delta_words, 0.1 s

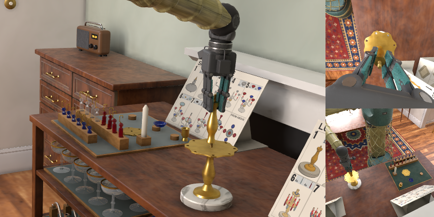R 168 369 1443, -1 100 -1, 97 1 26, 22. Base. Camera 657, 2 26 96, 100 -7 0

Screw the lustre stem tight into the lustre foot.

R right 2 down 3 away 1 tipaway 0 close 22 B500500500
